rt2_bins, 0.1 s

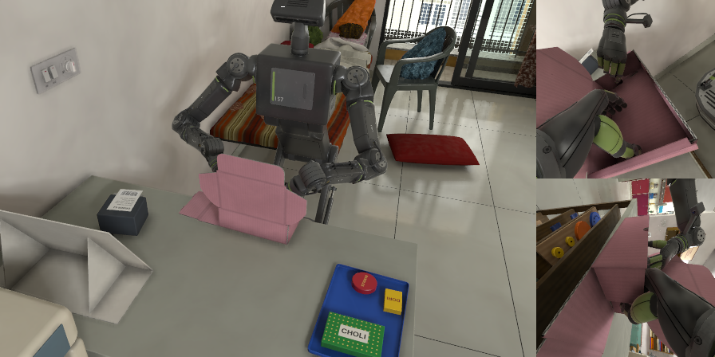R 511 -91 815, 75 2 -67, 6 99 10, 0, tips 13 43 121, 22 54 125, 7 45 63, -10 43 56, -22 42 51. L 509 73 820, -1 -3 -100, -3 100 -3, 78, tips 15 0 124, 21 -93 125, 4 -93 125, -13 -93 121, -28 -95 107. Base. Camera 1591 382 1703, -80 -25 -55, -31 95 3

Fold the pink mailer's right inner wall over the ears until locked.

0 128 128 128 126 130 130 255 127 124 129 127 133 130 128 128 128 128 128 128 128 128 128 128 128 120 128 128 128 49 128 128 128 128 128 128 128 128 128 128 128 128 128 128 128 128 128 128
